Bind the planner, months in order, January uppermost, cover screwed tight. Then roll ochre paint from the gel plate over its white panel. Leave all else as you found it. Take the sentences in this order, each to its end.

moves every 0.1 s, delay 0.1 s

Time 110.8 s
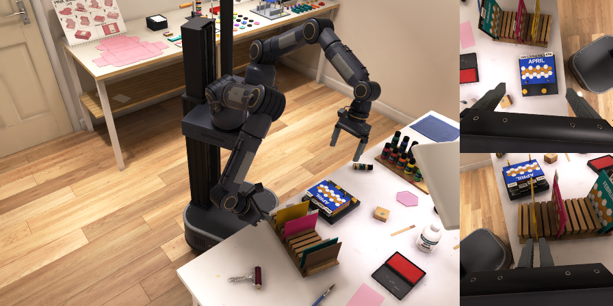C540 R539751459566571527537500407010e531648481 L607715503479594474455514588110e586634585

hold
hold
hold
hold
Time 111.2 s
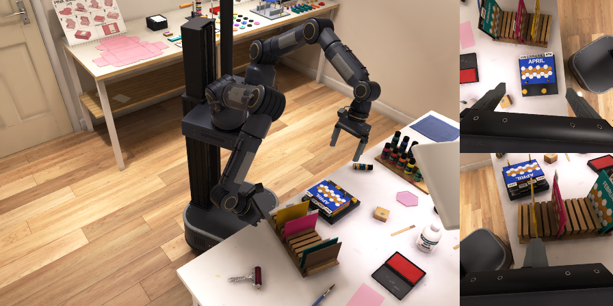C540 R539751459565571527538501407000e531648481 L607715503479594474455514588110e586634585

hold
R500498502
R500495502
R501488502
R502472502
R504456503501500499500
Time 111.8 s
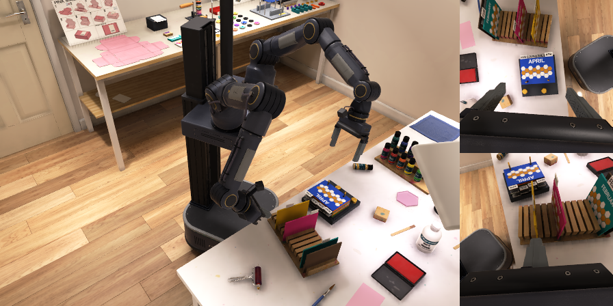C540 R539748460565571527538501407000e531646482 L607715503479594474455514588110e586634585

R505443504504503498500e495463522
R506439504509507497500e493465522
R506447504515511496500e490476515
R506459504521515494500e489487505
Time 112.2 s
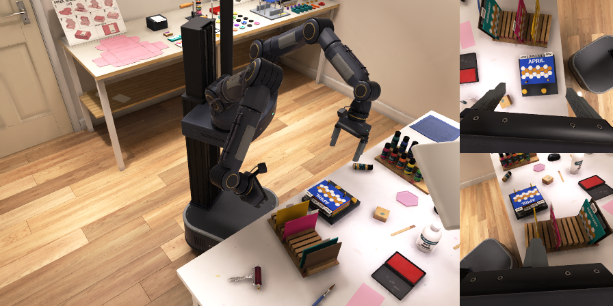C540 R541726461569566528531507405000e529632490 L607715503478594474455514588110e586634585

R508481507524517494500e493501496
R513497512524518493500e498509491
R522509520524518493500e504514491
R529514526524519493500e508515492
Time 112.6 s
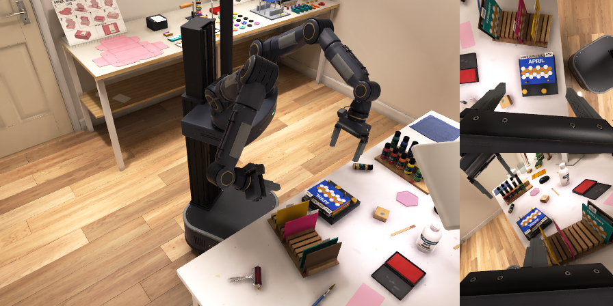C540 R546719464581550529510537408000e526629490 L607715503479594474455514588110e586634585

R534516529524518493500e511516493
R534516530524518493500e512517493
R534516530524518493500
R534516529524518494500
